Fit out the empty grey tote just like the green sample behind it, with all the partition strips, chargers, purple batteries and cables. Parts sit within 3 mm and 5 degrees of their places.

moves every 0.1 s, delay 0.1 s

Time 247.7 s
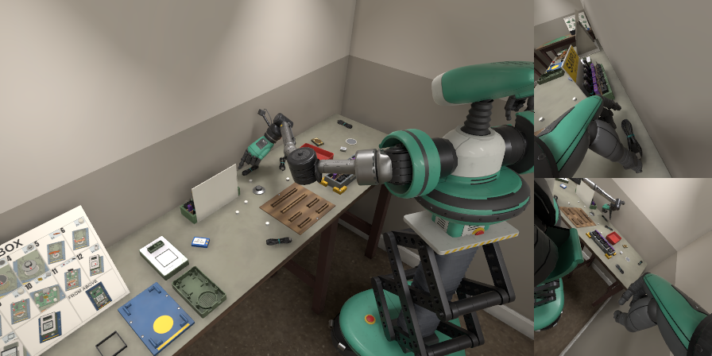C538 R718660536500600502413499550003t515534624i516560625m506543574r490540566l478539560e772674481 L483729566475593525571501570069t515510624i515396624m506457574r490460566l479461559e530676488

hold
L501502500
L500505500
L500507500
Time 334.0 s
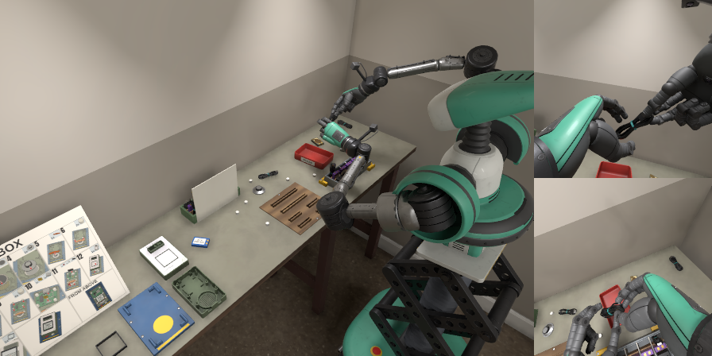C538 R571682587441571462482534592010t515534624i524558625m506558626r490542556l478542551e685622560 L563694579484536592579561490042t515482624i524425625m507424625r490459562l479461556e553696457

L502491472498501500500r500500502l500500502
L498490462495502499500
R503502496502497498500 L490493455491505499500r500500502e471490457
R509507490506492494500 L482499450485510498500r500501501e465479445
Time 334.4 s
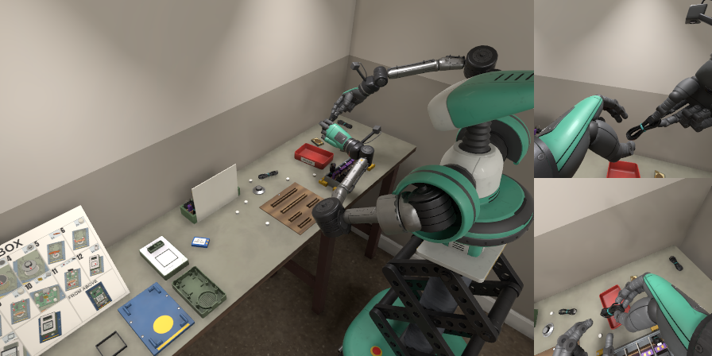C538 R571682587441572462482534592010t515534624i524558625m506558626r490542556l478542551e685622560 L563691566486541590579559485043t515482624i524425625m507424625r490459565l479461559e544695443

R514511485512487489500 L475503448479514498500e465468436
R517513482518482486500 L473504448475516500500r500501501e470458433
R518515479522478484500e503494496 L472505449473517501500e479450435
R519516478526476484500e504496498 L472506450471518502500e488448441
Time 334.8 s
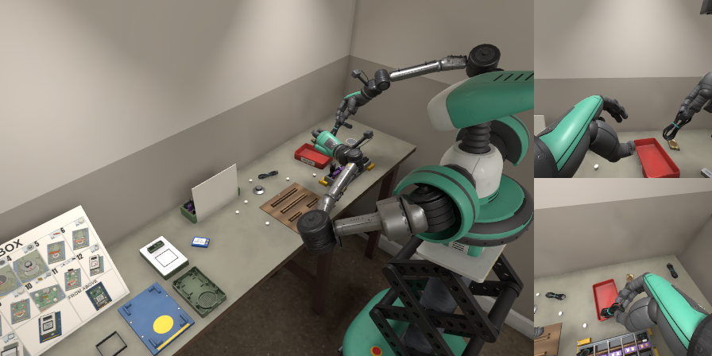C538 R578688581463587468466519592009t515534624i524558625m506558626r490542556l478542551e686619558 L553694543503567574573549452043t515482624i524425625m507424625r490460566l479461559e532679416

R519517479527476487500e504495496 L472505451471519504500e496452449
R519518479526477490500e508502500 L472505451471519506500
R517520481523480493500e508507503 L472505451472518508500
R514522485518485496500e504507503 L474505452475517509500
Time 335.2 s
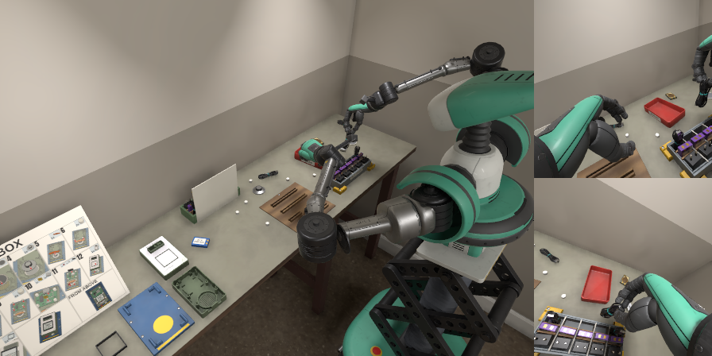C538 R586695573485599494440496580009t515534624i524558625m506558626r490542556l478542551e688619558 L543698524512590543556529422043t515482624i524425625m507424625r490460566l479460559e531665401

R510524490511491498500 L476507455478515508500
R503521496505496499500 L478506459482512507500
R500514500 L481506464486510507500
R500506500 L484507469490507506500
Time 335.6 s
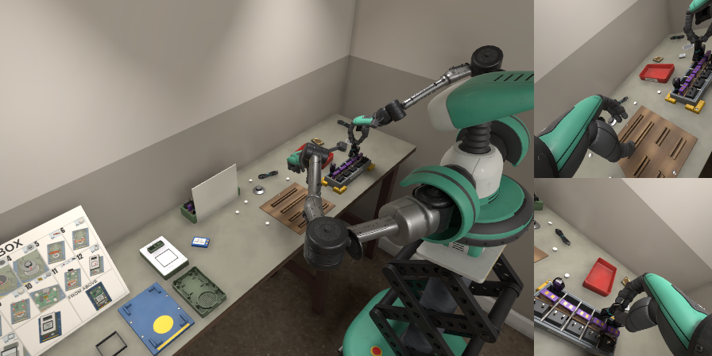C538 R590705570489599511429485568009t515534624i524558625m506558626r490542556l478542551e689622560 L533700503506599510535507407043t515482624i524425625m507424625r490460566l479460559e534659390

L488509478493505504500
L494512487
L497511495
L499505498499500500500
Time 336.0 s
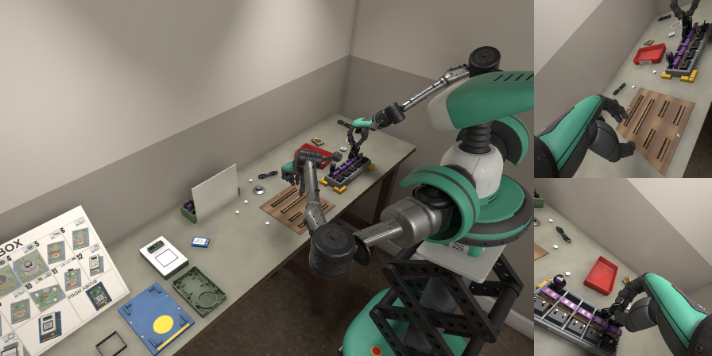C538 R590706570489599511428485568009t515534624i524558625m506558626r490542556l478542551e688622560 L527705493501600500527499404043t515482624i524425625m507424625r490460566l479460559e536659385

hold
R500500500 L500499500
hold
R500500500501499500500
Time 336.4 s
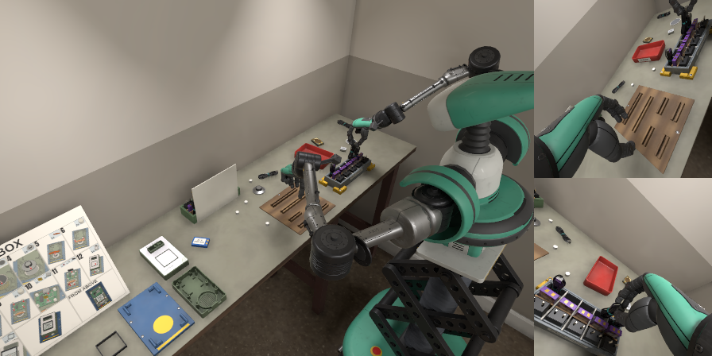C538 R590706570489599510429485568009t515534624i524558625m506558626r490542556l478542551e688622560 L527706492501600499527499404043t515482624i524425625m507424625r490460566l479460559e536659385

R500502499502499499500
R500504499502499499500
R500505499
R501505500
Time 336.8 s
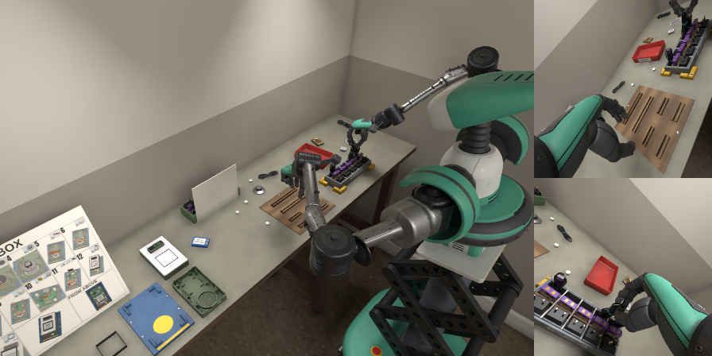C538 R590708569490599513427484567009t515534624i524558625m506558626r490542556l478542551e687623560 L527706492501600499527499404043t515482624i524425625m507424625r490460566l479460559e536659385

R501504500
R501504500
R502504498
R501503499500500499500
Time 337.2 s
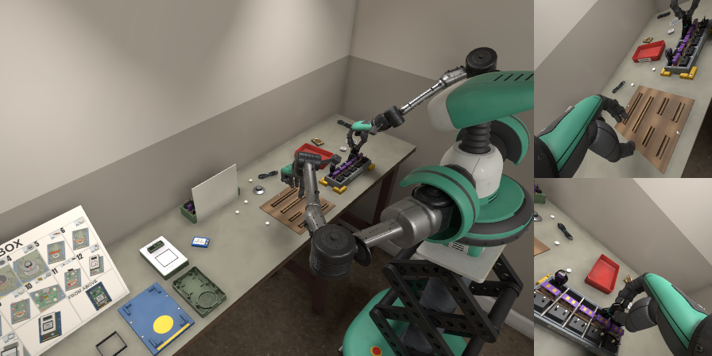C538 R590710569490599513427484567009t515534624i524558625m506558626r490542556l478542551e686623561 L527706492501600499527499404043t515482624i524425625m507424625r490460566l479460559e536659385

R499503501498500497500e496501501
R497503503497500496500e495503502
R496503504496500496500
R496503504496500496500e494503502
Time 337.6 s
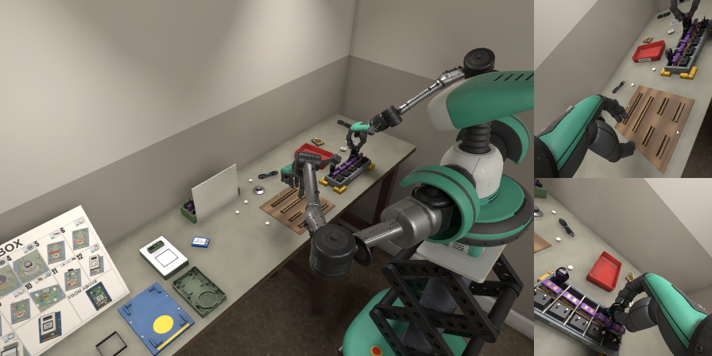C538 R590711570494599510427489567009t515534624i524558625m506558626r490542556l478542551e685624561 L527706492501600499527499404043t515482624i524425625m507424625r490460566l479460559e536659385

R497504503497500497500
R497504502498500498500
R498504501
R500504501
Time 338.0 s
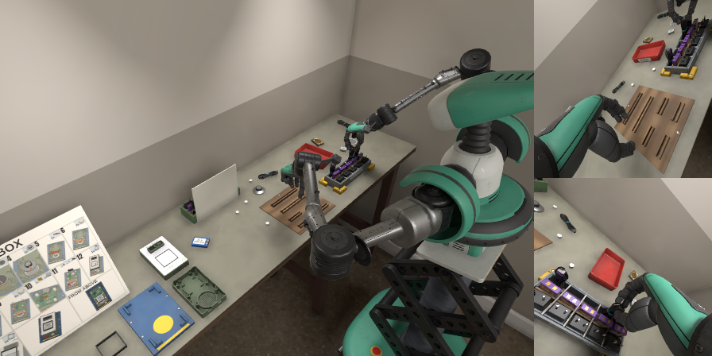C538 R588713571499600505426495568009t515534624i524558625m506558626r490542556l478542551e682625562 L527706492501600499527499404043t515482624i524425625m507424625r490460566l479460559e536659385

R501505500
R500506500
R500506500
R500506500
